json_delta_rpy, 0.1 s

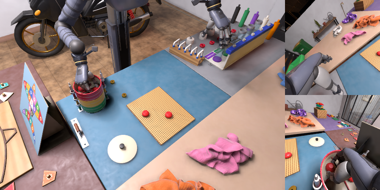R 415 -432 141, 30 29 -91, 70 -72 0, 17, tips 16 24 124, 15 67 125, 6 44 66, -10 42 59, -21 41 53. L 629 127 343, 0 0 -100, -100 0 0, 96, tips 15 12 123, 21 -106 124, 4 -106 125, -13 -107 122, -28 -104 102. Base. Camera 1056 -576 818, -53 37 -76, 56 83 1

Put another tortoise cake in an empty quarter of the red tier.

{"right": {"position": {"x": -0.2, "y": 0.0, "z": 0.5}, "grip": 0.17, "thumb": {"thumb_x": 0.0, "thumb_y": -3.9, "thumb_z": 0.0}, "index": {"index_x": 0.0, "index_y": 2.0, "index_z": 0.0}}}
